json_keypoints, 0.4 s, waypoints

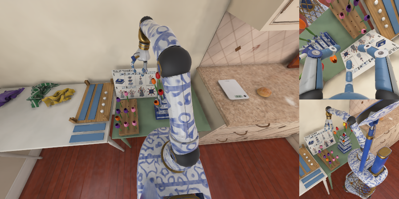R 542 169 429, -13 21 -97, 91 42 -4, 50, tips 0 -33 146, 29 17 146, -29 16 147. Base. Camera 12 146 867, 57 -4 -82, -7 -100 0
{"arm": {"points": [558.0, 144.6, 545.7, 510.3, 154.5, 430.5, 574.2, 183.9, 428.1], "thumb": [0.0, -33.3, 146.3], "index": [28.9, 16.6, 146.4], "middle": [-28.6, 16.5, 146.5]}, "base": [0.0, 0.0, 0.000]}

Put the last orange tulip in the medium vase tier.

{"arm": {"points": [457.7, 272.7, 496.3, 410.1, 275.8, 380.7, 472.7, 308.2, 377.3], "thumb": [0.0, -33.0, 146.2], "index": [28.3, 16.1, 146.3], "middle": [-28.5, 17.0, 146.4]}, "base": [-0.1, 0.0, 0.000]}
